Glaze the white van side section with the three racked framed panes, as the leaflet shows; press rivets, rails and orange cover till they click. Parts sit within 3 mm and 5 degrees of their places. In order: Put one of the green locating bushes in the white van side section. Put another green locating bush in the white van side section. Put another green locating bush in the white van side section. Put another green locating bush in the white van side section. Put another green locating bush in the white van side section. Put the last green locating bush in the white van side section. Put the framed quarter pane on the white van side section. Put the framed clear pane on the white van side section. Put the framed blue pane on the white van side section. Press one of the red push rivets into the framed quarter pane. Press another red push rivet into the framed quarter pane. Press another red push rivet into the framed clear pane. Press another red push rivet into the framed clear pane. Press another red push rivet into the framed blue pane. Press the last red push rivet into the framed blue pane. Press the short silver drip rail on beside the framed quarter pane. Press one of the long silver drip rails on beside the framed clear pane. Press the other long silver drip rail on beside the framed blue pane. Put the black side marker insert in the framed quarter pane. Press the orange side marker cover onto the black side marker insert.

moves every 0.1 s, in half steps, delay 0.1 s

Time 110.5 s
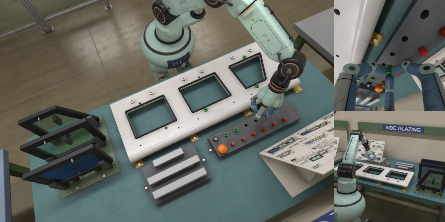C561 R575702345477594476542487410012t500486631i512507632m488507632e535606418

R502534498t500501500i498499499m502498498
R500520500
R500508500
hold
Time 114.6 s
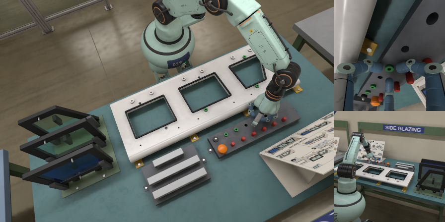C561 R576710345482596480542489410029t500478633i520511633m480512633e535609415

R500498498503500495500
R500498500505500497500
R500498500505500497500
R500498500505500495500
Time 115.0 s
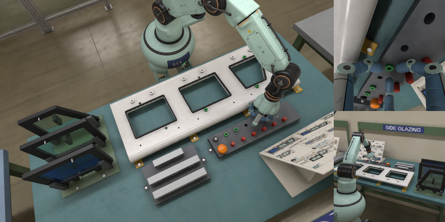C561 R576710345485597483542491409029t500478633i520511633m480512633e534609414

R500498498505500495500
R500500500505500495500
R502502500507500494500
R500500500507500494500
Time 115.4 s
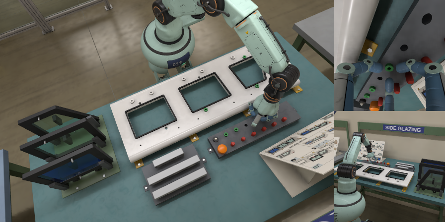C561 R576710345489599487541493409029t500478633i520511633m480512633e533609413

R500500498505500495500
R500502500505500495500
R500502500507500494500
R500502500507500494500
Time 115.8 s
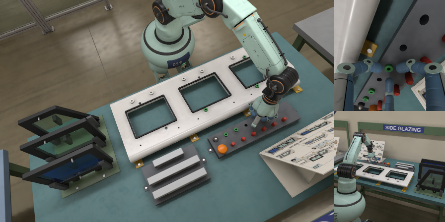C561 R576710345493599492541495409029t500478633i520511633m480512633e532610412

R498502500505500497500
R498502500505500497500
R500500500507500494500
R500500500507500494500
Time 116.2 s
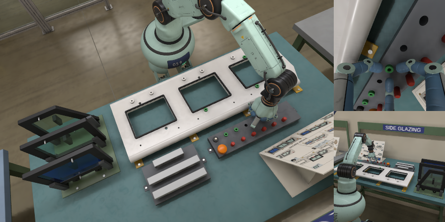C561 R576710346496600496541498409029t500478633i520511633m480512633e531610411

R500502500505500495500
R500504500505500495500
R500510500
R500514498502500498500
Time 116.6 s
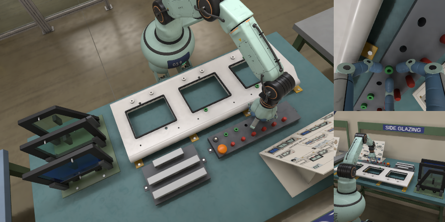C561 R576711346499600500541500409029t500478633i520511633m480512633e530611410

R500512500
hold
hold
Rt500506500i496497500m504497500
hold
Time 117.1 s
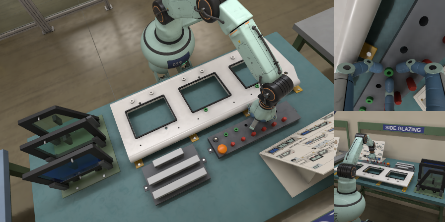C561 R576712346500600500541500409029t500478633i519511633m481512633e530612409

Ri496497500m504497500
Rt500504500i496498500m504498500
Ri496498500m504498500
Rt500503500i496498500m504498500
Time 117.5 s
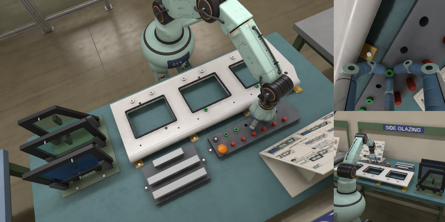C561 R576712346500600500541500409016t500485632i514508633m486508632e530612409

Rt500499499i499500499m501500499
Rt500501498i497498497m503498497
Rt500503497i494497495m506497495
Rm506497497
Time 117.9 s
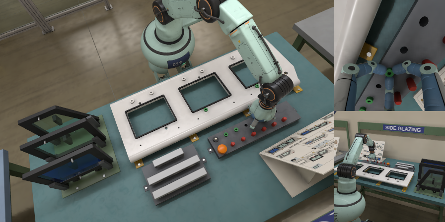C561 R576713346500600500541500409014t500485632i513507632m487507632e530612409

Ri495497497
hold
hold
Ri495498498
